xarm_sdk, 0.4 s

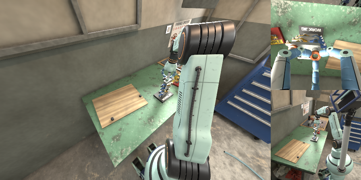R 336 -387 240, 0 -1 -100, 42 91 -1, 24, tips 0 -21 132, 17 9 133, -18 10 132. Base. Head -37 47. Camera 38 162 709, 55 -42 -73, -61 -80 0
arm.set_servo_cartesian([335.7, -387.4, 239.8, -179.6, 0.1, 155.1])
arm.set_gripper_position(146)
arm.move_thumb(0.0, -21.0, 132.2)
arm.move_index(17.3, 9.1, 132.5)
arm.move_middle(-17.6, 9.6, 132.0)
base.move(0.0, 0.0, 0.0)
head.move(-37.3, 46.7)

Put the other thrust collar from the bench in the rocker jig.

arm.set_servo_cartesian([334.9, -387.1, 228.9, -179.6, 0.1, 155.1])
arm.set_gripper_position(59)
arm.move_thumb(0.0, -18.0, 130.7)
arm.move_index(14.1, 6.7, 130.9)
arm.move_middle(-13.9, 6.8, 129.5)
